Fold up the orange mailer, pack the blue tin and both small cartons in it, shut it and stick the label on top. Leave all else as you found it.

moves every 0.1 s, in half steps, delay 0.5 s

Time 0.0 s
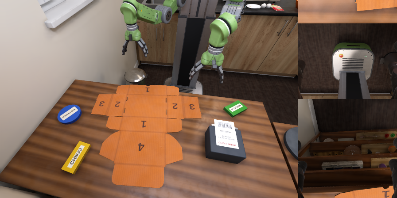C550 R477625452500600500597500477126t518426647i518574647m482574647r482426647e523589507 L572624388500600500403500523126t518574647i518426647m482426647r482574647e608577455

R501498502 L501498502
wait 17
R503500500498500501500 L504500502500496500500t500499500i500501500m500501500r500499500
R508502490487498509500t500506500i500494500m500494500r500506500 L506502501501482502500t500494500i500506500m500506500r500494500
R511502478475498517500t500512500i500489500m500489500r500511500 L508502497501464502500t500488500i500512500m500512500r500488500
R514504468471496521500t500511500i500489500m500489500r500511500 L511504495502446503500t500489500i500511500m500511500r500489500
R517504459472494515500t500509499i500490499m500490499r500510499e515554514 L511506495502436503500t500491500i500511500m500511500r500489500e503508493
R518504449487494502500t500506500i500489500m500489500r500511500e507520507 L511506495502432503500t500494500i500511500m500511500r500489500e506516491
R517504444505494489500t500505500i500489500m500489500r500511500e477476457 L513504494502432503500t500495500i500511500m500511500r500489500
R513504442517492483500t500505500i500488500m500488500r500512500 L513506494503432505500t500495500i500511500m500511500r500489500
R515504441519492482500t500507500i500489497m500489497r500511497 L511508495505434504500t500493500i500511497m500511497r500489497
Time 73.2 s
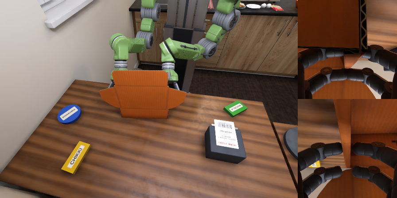C550 R466630358496579438600500494006t519489630i518511629m482510628r482489628e493610463 L521632356496567426600501495005t518511630i518491629m482494627r482506627e584616441

Rt499514491i500482488
hold
R502506499t499512492i500485490m500489493r500511493
R502510499t500510494i500488493m500492496r500508496
R500516497t500508495i500489494m500494497r500506497
R500522497i500491495m500496497r500505497
R502528499502500499500t500507496i500492496m500496498r500504498
R502532499t501506497m500497498r500503498
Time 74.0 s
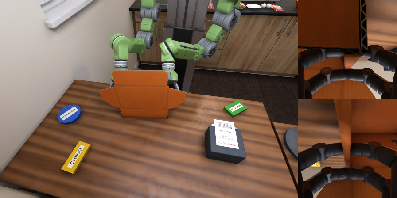C550 R466630358496579438600501494004t518490630i518510629m482505627r482494627e493611463 L521632356496567426600501495005t518511630i518491629m482494627r482506627e584616441

R503532498i500493497m500497499
R503526498t500505498r500502499
R502528499i500494498m500498500
R502530499
Rm500499500
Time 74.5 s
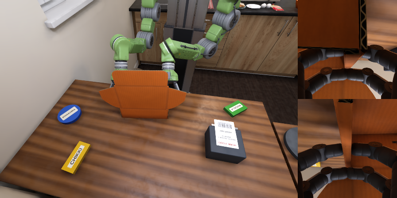C550 R466632358496578438600501494005t518490629i518511629m482505627r482494627e493611464 L521632356496567426600501495005t518511630i518491629m482494627r482506627e584616441

R502530499
R502530499503500498500r500502500
hold
Rm500499501
hold
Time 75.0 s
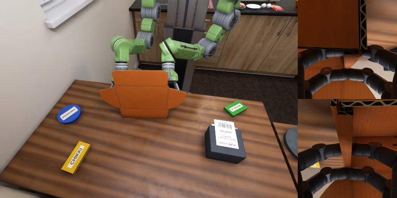C550 R466632358496578437600501494005t518490629i518511628m482505626r482493627e493611464 L521632356495567426600501495005t518511630i518491629m482494627r482506627e584616441

hold
R502516499t500506498i500492497m500497500r500503499 L502516499t500493497i500511496m500508499r500492498
R502504496t500509496i500488495m500493498r500507497 L502502499t500490495i500515492m500512495r500488495
R508502494t500509495i500488494m500492497r500508496 L505500494i500516491r500488494
R518502490500502500500t500510495i500487493r500509496 L515502487500502500500t501489493m500512493r500487493
R534502489500504500500m500492496 L531502481500504500500
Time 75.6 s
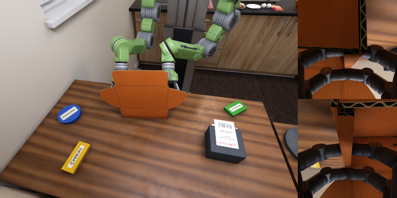C550 R466632358496578437600501494005t518490629i518511628m482506626r482493627e493612464 L521632356495567426600501495005t518511630i518491629m482494627r482506627e584616441

R548502485500506500500 L545502473500506500500
R559504480500508500500 L556502465500508500500
R567504477500510500500 L563502461500510500500
R569504476502512499500 L565502457500510500500
R567504477502510499500 L563502458500508500500
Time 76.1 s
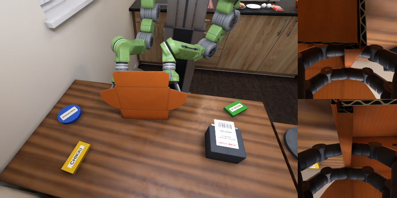C550 R469632356495578438600500493005t518490630i518510629m482505627r482494627e494611463 L523632354495568427600500493004t519511631i518491630m482495628r482505629e585616442

R561504479500508500500 L557502463500508500500
R553504482500508500500 L549502468500506500500
R540504487 L536502477500504500500
R527504493502504499500t500508495i500490494m500493496r500507496 L522502487499502498500t499492495i500512493m500510495r500490494
R515504497t500503499i500496499m500498499r500502499 L511502495t500497498i500505498m500504498r500496498
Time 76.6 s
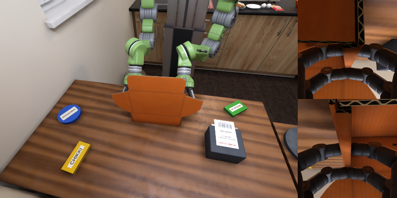C550 R484632350490579439599500485004t518490630i518510629m482505627r482494627e497611460 L538632343489568428599500485004t519511631i518491630m482495628r482505629e590617445

Rt500499500i500501500m500501500r500499500 L504502499500500500500t500501500i500499500m500499500r500501500
R501504502500500500500t500499500r500499500 Lt500501500
R501504502t500498500i500502500m500502500r500498500 Lt500501500i500498500m500498500r500502500
Rt500498500i500502500m500503500r500498500 Lt500502500i500498500m500498500r500502500
Rt500494500i500506500m500508501r500493501 Lt500506500i500494500m500493501r500507501
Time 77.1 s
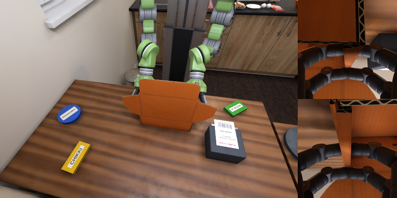C550 R493632347488579440598500480005t518489630i518510629m482505627r482494628e500610457 L546632338486568428598500481005t518512631i518491631m482495629r482505629e591617445

Rt500494500m500511503r500490502 Lt500507500i500492500m500489502r500512502
Rt500496500i500504501m500509503r500488504 Lt500503500i500495500r500513503
Rt500499500m500505502 Lm500495501r500509502
Rr500498502 Lr500502501
Rm500500501r500501500 Lt500499500r500499500
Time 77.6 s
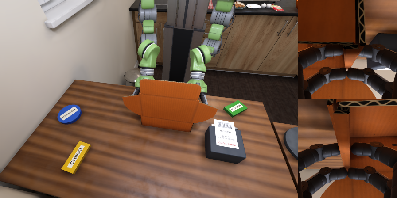C550 R493632347488579439598500480013t518485631i518514630m482509627r482491627e500610457 L546632338486568428598500481012t519516631i518487631m482491629r482508628e591617445

hold
hold
hold
hold
R501496504 L500498503
R500496507 L501496504
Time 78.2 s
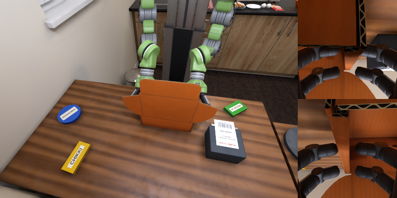C550 R493633347488579440598500480020t518481631i518518630m482518631r482481631e500611457 L546632338486568428598500481020t519518631i518482631m482482630r482519631e591617445

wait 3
Lt500501500i500499500m500499501
Lt500509508i500491508m500491509r500508508
Lt500527516i500472517m500472517r500527517
Lt500540515i500458515m500458515r500542515
Lt500542506i500456506m500456506r500544506
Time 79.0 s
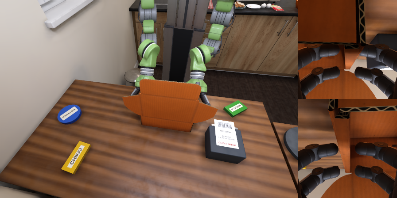C550 R493632348488579440598500480020t518481631i518518630m482518631r482481631e500611458 L546632338486568428598500481020t519518631i518482631m482482630r482519631e591617445

hold
Lt500514498i500486498m500486498r500514498
Li500495499r500505499
hold
Ri500501501m500501501r500500501
Rt500493507i500508507m500508507r500493507
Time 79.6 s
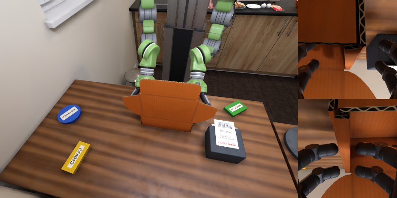C550 R493632348488579440598500480020t518481631i518518630m482518631r482481631e500611458 L546632338486568428598500481115t519565648i518435648m482434648r482565648e591617445

Rt500477515i500526516m500526516r500475516
Rt501457516i500539516m500539516r500462516
Rt501459508i500542508m500542508r500458508
hold
Rt500486498i500517498m500517498r500483498
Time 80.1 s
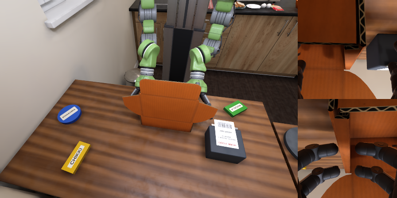C550 R493632348488579440598500480021t518481631i518518631m482518631r482481631e500611458 L546632338486568428598500481126t519574647i518426647m482426647r482574647e591617445

Rm500508498r500492498
Ri500504499
hold
R501486504 L500494503
R504460512 L501486504
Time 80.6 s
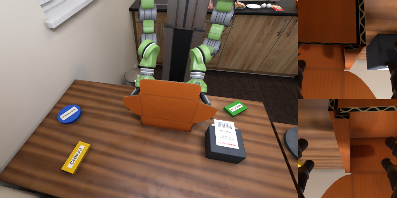C550 R493632348488579440598500480120t519432648i518568648m482568648r482432648e500611458 L546632338486568428598500481126t519574647i518426647m482426647r482574647e591617445

R493442522503502498500 L500476507
R470442531509504496500 L502468510
R440456540515506494500 L502466510502500499500t500495500i500505500m500505500r500495500
R408468547519506492500 L502470510506500498500
R392480551520508491500 L504474509513500498500i500504500r500496500
